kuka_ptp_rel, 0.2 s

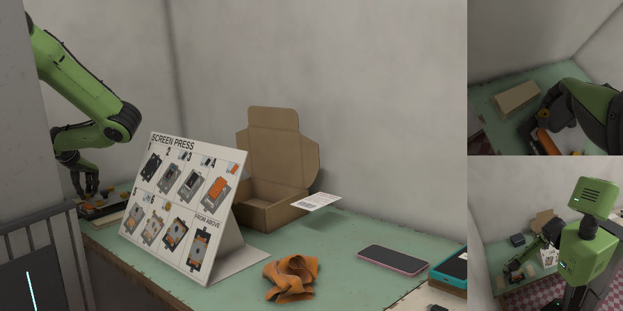R joints -26 37 113 -82 93, 287 -407 49, -1 8 -100, 25 -96 -8, 15, tips 13 31 124, 24 60 124, 7 63 125, -10 43 56. Torso joints 788. Base. Camera -1096 345 528, 66 -70 -26, -74 -66 -10

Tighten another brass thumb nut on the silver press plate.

PTP_REL {A1 0.83, A2 -0.49, A3 -0.30, A4 -1.71, A5 1.24}
GRIP(0.6)
